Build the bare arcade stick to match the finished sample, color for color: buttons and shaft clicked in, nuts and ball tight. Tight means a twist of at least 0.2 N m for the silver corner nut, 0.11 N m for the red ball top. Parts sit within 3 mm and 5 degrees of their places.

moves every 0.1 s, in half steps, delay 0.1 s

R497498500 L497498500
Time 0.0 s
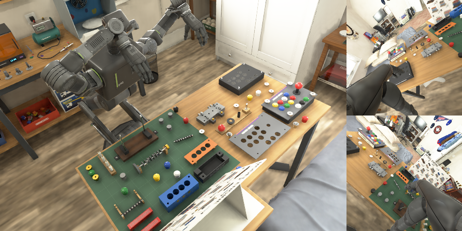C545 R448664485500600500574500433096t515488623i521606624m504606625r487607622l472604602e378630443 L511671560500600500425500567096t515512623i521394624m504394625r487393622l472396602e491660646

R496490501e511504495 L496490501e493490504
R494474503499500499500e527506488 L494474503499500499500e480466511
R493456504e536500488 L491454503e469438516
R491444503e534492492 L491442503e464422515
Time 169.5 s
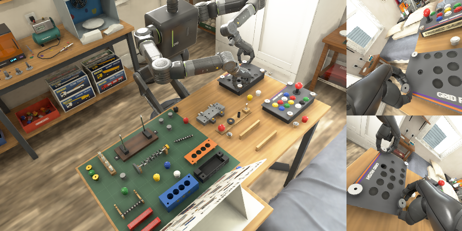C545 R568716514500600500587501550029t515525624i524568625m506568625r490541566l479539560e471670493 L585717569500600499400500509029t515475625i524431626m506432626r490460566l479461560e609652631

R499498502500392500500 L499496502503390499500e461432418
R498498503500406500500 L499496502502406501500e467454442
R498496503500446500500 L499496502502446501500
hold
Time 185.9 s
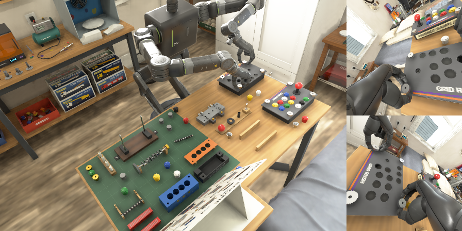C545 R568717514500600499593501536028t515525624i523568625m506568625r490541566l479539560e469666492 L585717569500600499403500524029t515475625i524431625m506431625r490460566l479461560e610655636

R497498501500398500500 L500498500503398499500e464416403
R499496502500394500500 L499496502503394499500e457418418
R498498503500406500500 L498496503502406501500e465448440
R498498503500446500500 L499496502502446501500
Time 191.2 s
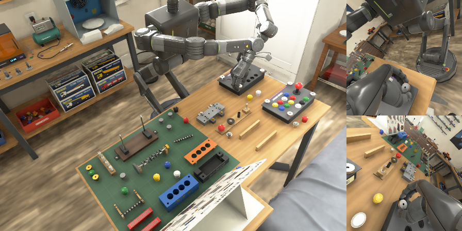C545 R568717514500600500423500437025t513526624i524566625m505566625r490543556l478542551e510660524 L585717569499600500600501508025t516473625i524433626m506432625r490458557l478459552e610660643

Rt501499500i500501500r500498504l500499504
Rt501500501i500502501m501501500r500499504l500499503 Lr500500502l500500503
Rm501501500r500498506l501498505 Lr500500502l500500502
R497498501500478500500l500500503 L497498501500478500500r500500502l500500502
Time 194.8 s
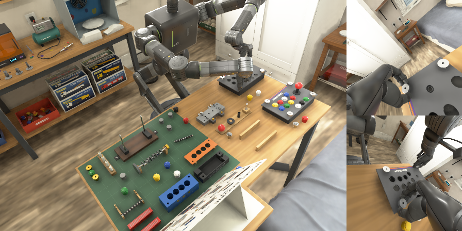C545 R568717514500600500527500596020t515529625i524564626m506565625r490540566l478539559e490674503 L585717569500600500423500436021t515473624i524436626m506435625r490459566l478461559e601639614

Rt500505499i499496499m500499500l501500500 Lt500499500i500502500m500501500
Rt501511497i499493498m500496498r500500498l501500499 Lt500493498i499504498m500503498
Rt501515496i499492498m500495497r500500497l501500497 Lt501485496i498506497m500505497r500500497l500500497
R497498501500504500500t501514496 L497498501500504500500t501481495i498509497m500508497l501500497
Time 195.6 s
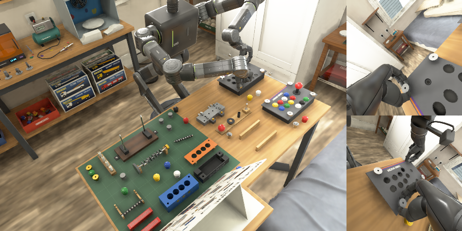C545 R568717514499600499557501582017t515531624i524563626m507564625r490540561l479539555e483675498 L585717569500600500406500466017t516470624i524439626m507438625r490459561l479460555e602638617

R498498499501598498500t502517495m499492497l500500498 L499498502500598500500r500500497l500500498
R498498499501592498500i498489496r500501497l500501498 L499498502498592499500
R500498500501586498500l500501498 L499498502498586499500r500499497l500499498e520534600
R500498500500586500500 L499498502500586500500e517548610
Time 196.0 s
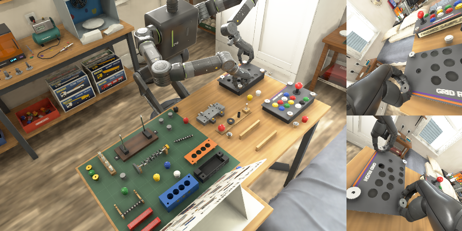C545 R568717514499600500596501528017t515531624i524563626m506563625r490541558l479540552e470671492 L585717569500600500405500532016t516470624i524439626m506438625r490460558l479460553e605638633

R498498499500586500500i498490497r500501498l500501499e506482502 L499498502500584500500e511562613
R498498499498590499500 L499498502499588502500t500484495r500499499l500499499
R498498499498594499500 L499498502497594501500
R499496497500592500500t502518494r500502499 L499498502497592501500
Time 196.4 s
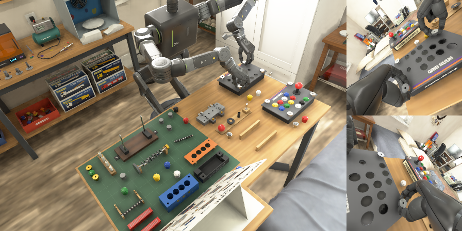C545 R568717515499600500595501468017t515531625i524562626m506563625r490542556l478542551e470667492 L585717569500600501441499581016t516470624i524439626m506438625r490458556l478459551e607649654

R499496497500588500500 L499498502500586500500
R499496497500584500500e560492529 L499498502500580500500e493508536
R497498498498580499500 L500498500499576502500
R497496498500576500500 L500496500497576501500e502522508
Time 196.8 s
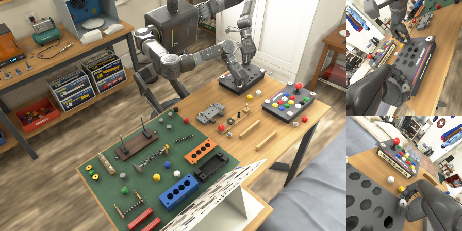C545 R568717514500600501560501420017t515530625i524562626m506562625r490543556l478542551e480666497 L585717569501600501497499600016t516470624i524438626m506438625r490458556l478458551e605653667

R497498498499574502500e533502522 L500496500499574502500e507536497
R497498498499580502500 L500498500499578502500t498484495i498510497r499499499
R498498499501586503500e568482553 L500498500500584500500e512528465
R498498499501594503500i498491497m500496498e567462562 L500498500500592500500
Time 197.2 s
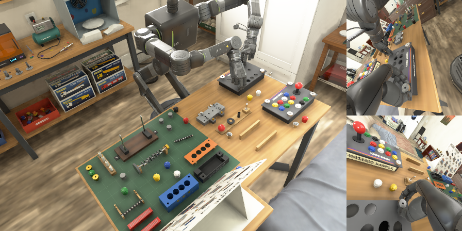C545 R568717514501600500510500400017t514530625i524562626m506562624r490543556l478542551e492667504 L585717570501600500549500587016t516470624i524438626m506438625r490457556l478458551e606658666

R498496499500602500500e566470566 L500498500502602501500
R497498498500606500500e562494568 L500498500502606501500
R497498498502606501500e561490575 L499498497502606501500
R496496499502580501500e544480561 L498496499501580503500i498511496m500509496
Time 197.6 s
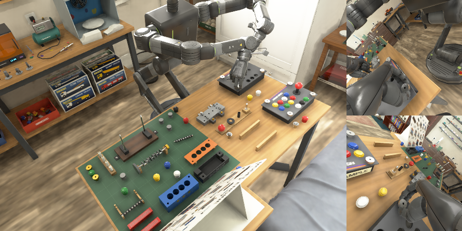C545 R568717514500600500442500418017t513530624i524561625m506562624r490544555l478542551e505662516 L585717570500600499594500534014t514468624i524439626m505438625r490457555l478458551e609660653

R496496499500540500500t505519494m500494498 L498496499502542501500
R496496499 Lt502486495i499509497m500507497
hold
hold
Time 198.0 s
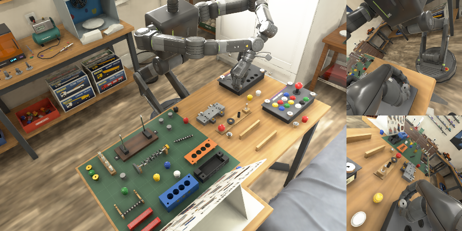C545 R568717514500600500423500436017t513530624i524561625m506562625r490544555l478542551e510660524 L585717570500600500600500507012t515467623i524441625m505440625r489457555l478458551e610660643

Rt504513496i499494498m500496498 Lt501489497i498506498m500505498
Rt501504499i500498499m500499499 Lt500496499i499502499m500502499
Rt500499500i500501500m500501500 Lt499500500i499500500m500501500
R497498501t500499500i500502500m500502500 Lt500500499i500500499m500500499
Rt500499500i500502500m500502500 Lt500500499i500500499m500499499
Rt500499500i500503500m500503500 Lt500501499i500499499m500499499
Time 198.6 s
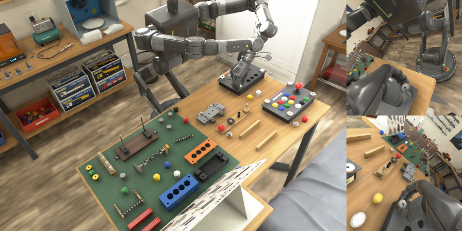C545 R568717514500600500423500436021t513527625i524563625m506564625r490544555l478542551e510660524 L585717569500600500600500508019t515471624i525437626m505437625r489457555l478458551e610660643

Rt501497499i500506500m500505500r500499502l500499501 Lt500504500i499494500m500495500r500501502l500501501
Rm500503500r500499504 Lt500506501i499493500m501495500r500502504l501502503
Rt502499500r500496505l500498505 Lt500504501i499495500r500502507l501502506
Rr500498506l500499504 L497498501t500501500i500499500l500500504
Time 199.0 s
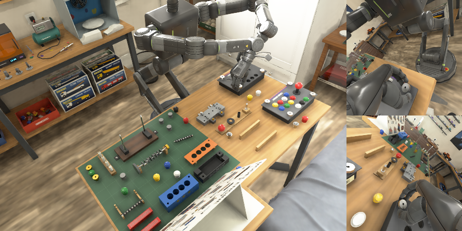C545 R568717514500600500423500436029t514524624i524568625m506568625r490542558l478541552e510660524 L585717569500600500600500508029t515475624i524431625m506432625r490459558l479460553e610660643

Rm501501500r500500504 Lt500499500l500500502
R497498501500502500500m501501501r500500504l501499503 Li500501500r500500502l500500502
R497498501500492500500l501499503 L497498501500490500500r500500502
R497498501500454500500e478498471 L497498501500454500500l500500502
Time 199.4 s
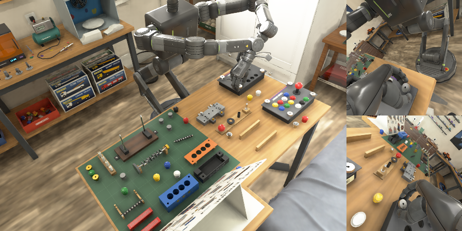C545 R568717514500600500423500436029t515525624i524569625m507569625r490541564l479539557e510660524 L585717569500600500600500508029t515475624i524431625m506431625r490459563l478460557e610660643

R496498499500416500500r500500501 L497498501498416499500r500500502
R496496499501398498500l500500501e445488434 L497498501498398499500
R497496501501396498500 L496496502500394500500l501501501
R497498501500402500500 L497496501499400502500
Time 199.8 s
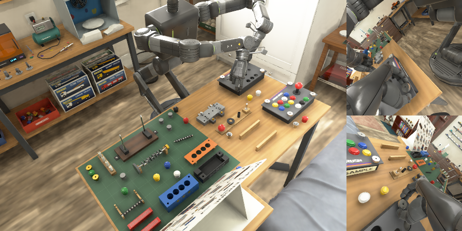C545 R568717514500600501469501405029t515525625i524569625m507569626r490540566l479539559e503658515 L585718570500600500580500560029t515475624i524431625m506431625r490459565l478460559e609660656

R497498501500408500500 L497496498497406501500
R497498501500412500500 L496498499498412499500e486494539
R496498499501418498500 L496496499500418500500
R496498499501420498500 L496496499500420500500
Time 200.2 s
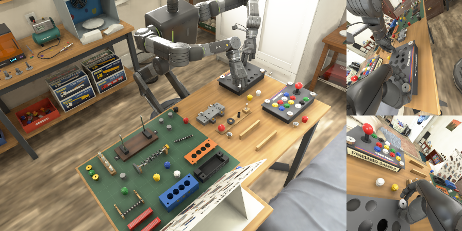C545 R568717514499600500533500406029t515525625i524569625m507569626r490540566l479539559e491656504 L585718570501600500527500596029t515475624i524431625m506431625r490460566l479461560e606660668

R498498499501422498500 L497498501500420500500
R498498499500420500500 L497498501500418500500
R497498501500418500500 L498498499500416500500
R497498501501412498500e446510476 L498498499500410500500
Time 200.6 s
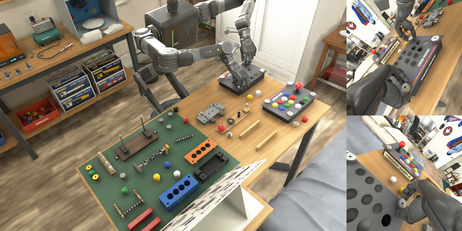C545 R568717514499600500579501438029t515525625i524569625m507569626r490540566l479539559e478657496 L585717570500600500471500596029t515475624i524431625m506431625r490460566l479461560e606660667

R498498499501408498500 L498496499498406499500
R497498498501412498500 L498496499499410497500
R498498499503418499500 L498498499501418498500
R498498499503420499500 L498500499503418499500e507486394
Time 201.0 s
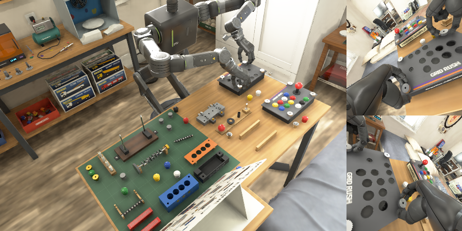C545 R568718514499600499600501496029t515525625i524569625m507569626r490540566l479539559e469659492 L585717569500600499421501561029t515475624i524431625m506431625r490460566l479461560e609657653

R500496500501420498500 L497498501503418499500
R500498500498418499500e525572510 L497498501503418499500e493480403
R497498501500408500500e548576522 L497498501502410501500e481452403
R494500501500400500500 L497498501502400501500e468422404
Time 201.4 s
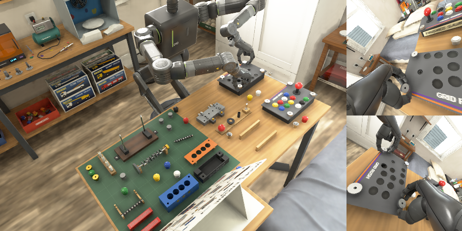C545 R568717514499600499586501551029t515525625i524569625m507569626r490540566l479539559e471669493 L585717569500600499400500508029t515475624i524431625m506431625r490460566l479461560e609655633

R497498501500392500500 L499496502503392499500e458414409
R499498502500396500500 L499496502503396499500e460434427
R499496504500428500500 L499496502503428499500
L498498503502470501500
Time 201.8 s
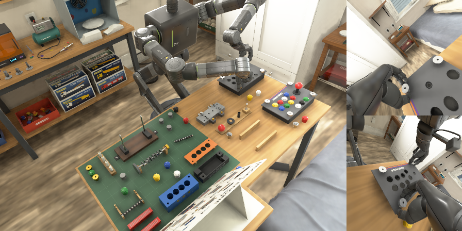C545 R568717514500600501532500595029t515525625i524569625m507569626r490540566l479539559e486674501 L585717569501600500419501441029t515475624i524431625m506431625r490460566l479461560e602640616

L496498502
R496496499498500499500
L498496499500500500500
R498498499500500500500 L498498499
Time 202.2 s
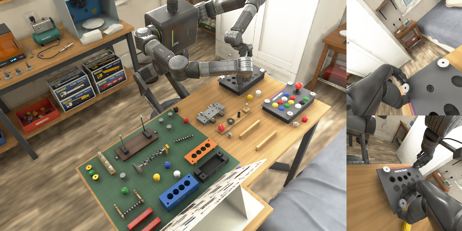C545 R568717514500600500527500596029t515525625i524569625m507569626r490540566l479539559e490674503 L585717569500600500423500436029t515475624i524431625m506431625r490460566l479461560e601640614

hold
hold
hold
Rt500506500i500495500m500494500 Lt500496500i500505500m500504500
hold
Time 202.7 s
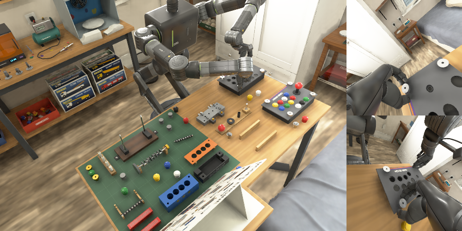C545 R568717514500600500527500596029t515525625i524569625m507569626r490540566l479539559e490674503 L585717569500600500423500436028t515475624i524431625m506431625r490460566l479461560e601640614

Rt500505500i500495500m500494500 Lt500496500i500505500m500504500
Rt500500499i500495500 Lt500501500i500505500m500504500
Rt500503499i499499500m500498499 Li500505500m500504500
Rt501510498i499497499m499495498r500500499l500501499 Li500501500m500505500
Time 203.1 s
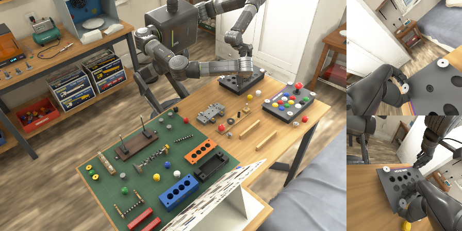C545 R568717514500600500527500596020t515528624i524563626m507564626r490540566l479539559e490674503 L585717569500600500423500436021t515473624i524437626m506436625r490460566l479461560e601640614

Rt502516496i499494498m499493497r500500497l501500497 Lt501494499i499503499m500501499
Rl501501497 Lt501487497i499505498m500504498r500500497l500500498
Rt501512496r500500497 Lt501484496i499507497m500505497l501500497
Rt500512497r500500497l500500498 Lt501489497i499506498r500500497
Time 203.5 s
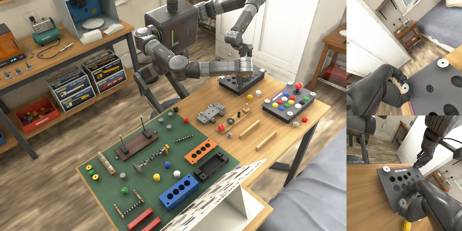C545 R568717514500600500527500596017t515531624i524563625m506563626r491540563l479539556e490674503 L585717569500600500423500436018t515471624i524438625m506437625r490460564l479461558e601640614

R497498501500518500500l500500498 L499498502500518500500i499507498r500500497l501499497e500492507
R497498501498558499500r499500497l500500498 L499498502500558500500
R498498499498590499500 L497496501500590500500t501489497r500500497l500500498
R497498501500602500500t501513496i498494498m500493497r500501497l500501498 L497496501500602500500t501488497r500499497l500500498e514492562
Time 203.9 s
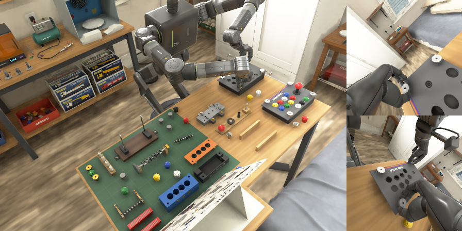C545 R568717514499600499550501587017t515531624i524563625m506563625r490540560l479540554e485675500 L585717569500600500409500458018t515471624i524439625m506438624r490460561l479460555e602639616

R498498499501600498500t501515496i498492498m500492497l500501498 L497498501498598499500t501486496i499508497m499506498l500500498
R498498499501594498500t502517494i498491497m500491496r500501498l500501498e445470475 L497496501498594499500t501484496r500499497l500499498e515500582
R498498499501590498500r500501499 L497498501500588500500t501483495i498509497m500507498l500499498
R498498499500586500500l500501499e483472493 L499498502500586500500r500499498e519540604
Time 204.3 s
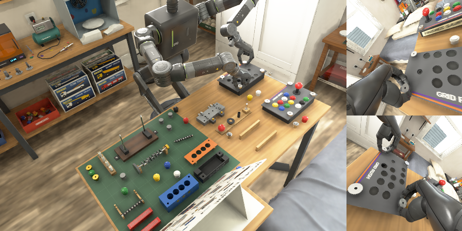C545 R568717514499600500593501536017t515531624i524563625m506563625r490541557l478541552e470672493 L585717569500600500403500525016t516470624i524439625m506438625r490459557l478460552e605638630

R498498499500586500500t501517495m500491497r499501499 L499498502500584500500t500485495l500499499e520566617
R500498500500588500500 L499498502497586501500r500499499
R498498499500592500500 L499498502499590502500
R498498499500594500500 L499496502500594500500
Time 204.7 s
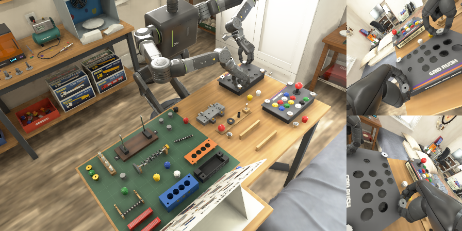C545 R568717514499600500597501476017t514530624i524563625m507562625r490542556l478542551e469667492 L585717569500600500435500576017t516470624i524439625m506438625r490458556l478459551e608648652

R498498499498588499500 L499498502500588500500
R498498499498584499500 L499498502499582502500
R498498499500580500500 L499498502499578502500t499485496r500499500
R498498499500578500500e561496534 L500498500499576502500
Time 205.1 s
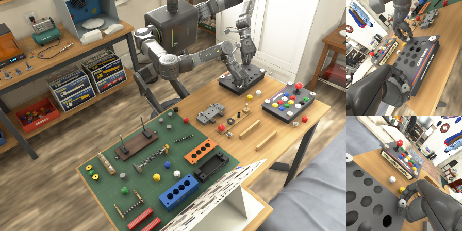C545 R568717514500600500566500424017t514530624i524562625m507562625r489542556l478542551e479666496 L585717569501600501490499600016t516470624i524438625m506437625r490458556l478459551e605653666

R498498499500576500500e537494525 L500496500499574502500e503524502
R498498499499576502500i499493498m499493497r500501500 L500498500499574502500e508538488
R498498499501584503500e566498549 L500498500499582502500e513538473
R498498499501588503500e564474555 L500498500501588503500
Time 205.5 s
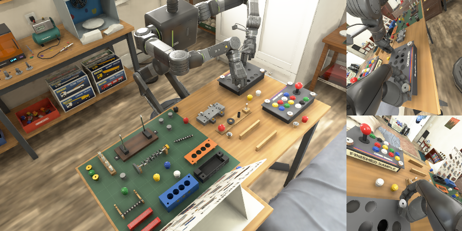C545 R568718514500600500517500401017t514530625i524562625m507562625r490543556l478542551e490666503 L585718570501600500543500591016t516470624i524438625m506437625r490457556l478459551e606658667

R497498498500596500500e562464561 L500498500502596501500t498485495
R497498498500604500500 L498498499502602501500
R496498499500608500500t504519494i499494498e561494570 L498498499502606501500
R497498501502596501500e554482570 L498496499501598503500
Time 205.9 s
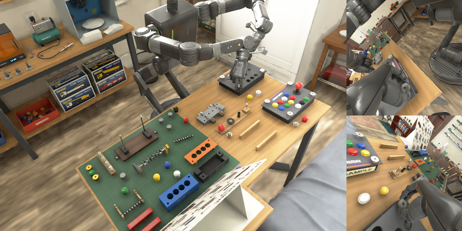C545 R568717514501600500450501413017t513530625i524561625m506562625r490543556l478542551e503663515 L585717570501600499590500543016t515469624i524438625m506437625r490457556l478459551e609660655

R497496501500560500500 L498496499502562501500t502485495
R497496501500524500500 L497496498502524501500m499507497
Rm500492497 Lt502487496
Li498509497
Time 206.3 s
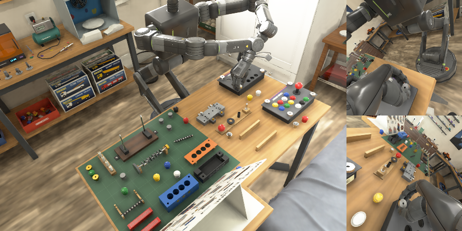C545 R568717514500600500422500437017t514530624i524562625m506562625r490543556l478542551e510661524 L585718570500600499600500507013t516467623i524439625m506438625r490457556l478459551e610660644

Rt503517495 Lt500487496
Rt501508498i499497499m500496499 Lt500493498i499504499m500503499
Rt499500500i500501500m499500500 Lt500499500i500501500m500501500
Rt500499500m500501500 Lt500500499i500499500m500499500
Rt500499500i500502500m500502500 Lt500500499
Rt501499500i500502500m500502500 Lt500500499i500499499m500498499
Rt501498500i500504500m500503500 L497498501t500501500i500498500m500497500
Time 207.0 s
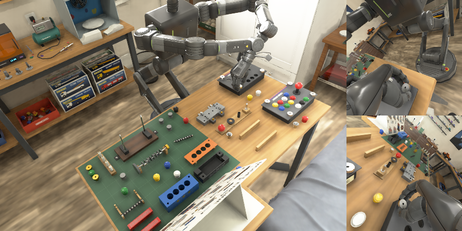C545 R568717514500600500423500437022t514527625i524564625m506564626r490543556l478542551e510661524 L585717569500600500600500507020t516471624i524436626m505436625r490457556l478459551e610660643

Rt501496499m500504499r500500503l500499501 Lt499504501i499495500m501495500r500500503l501502502
Rt500498499i500503500r500498506l501498505 Lt499505501i499494500r500502506l501502506
Rt500499500m500502500r500499504l500499504 Lt499503501i500497500r500501504
Rr500497504l501498504 Lr500502505
